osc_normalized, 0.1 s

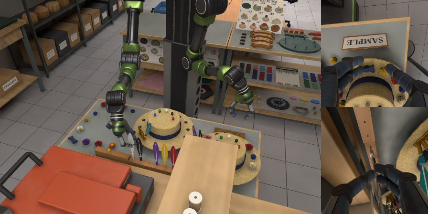R 631 97 147, -13 37 -92, -99 -14 8, 0, tips 0 -6 145, 12 7 147, -12 9 146. L 191 488 170, 0 0 -100, -3 100 0, 40, tips 0 29 146, 12 -28 146, -12 -28 146. Base. Camera 1324 677 1086, -67 -40 -62, -51 86 -1

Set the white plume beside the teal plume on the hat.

[-0.030, -0.013, 0.073, -0.023, 0.011, -0.063, 1.00, 0.000, 0.000, 0.000, 0.000, 0.000, 0.000, 0.000, 0.000, 0.000, 0.000, 0.000, 0.000, 0.000, 0.000, 0.000, 0.37, 0.000, 0.000, 0.000, 0.000, 0.000, 0.000, 0.000, 0.000, 0.000, 0.000, 0.000, 0.000]
